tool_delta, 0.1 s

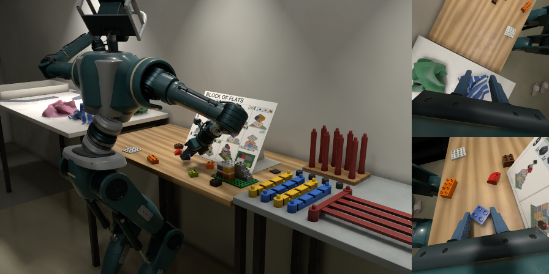R -82 549 1629, -54 68 49, 67 0 74, 43. L -507 263 2092, 29 94 -18, -54 1 -84, 40. Base. Camera 584, 0 28 96, 100 1 0

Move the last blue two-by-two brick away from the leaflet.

R498499501500500500490 L500500500 B500500500
